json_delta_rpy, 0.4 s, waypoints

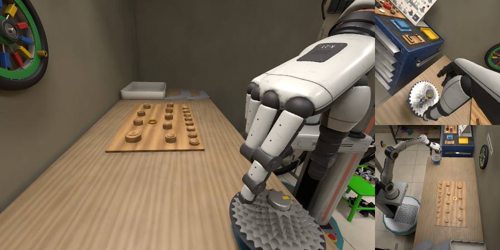R 469 609 160, 2 1 -100, 92 38 3, 84, tips 21 -4 178, 27 137 180, 7 66 133, -14 57 94, -30 55 85. Base. Camera 611 808 319, 1 -92 -39, -100 -3 3

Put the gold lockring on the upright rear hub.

{"arm": {"position": {"x": 0.1, "y": 0.1, "z": -0.1}, "grip": 0.72, "thumb": {"thumb_x": 0.0, "thumb_y": -11.7, "thumb_z": -2.2}, "index": {"index_x": -4.4, "index_y": 10.6, "index_z": -3.0}, "middle": {"middle_x": 1.4, "middle_y": -4.5, "middle_z": -26.8}, "ring": {"ring_x": -0.4, "ring_y": 0.2, "ring_z": -0.7}, "little": {"little_x": -0.1, "little_y": 0.7, "little_z": -0.7}}}
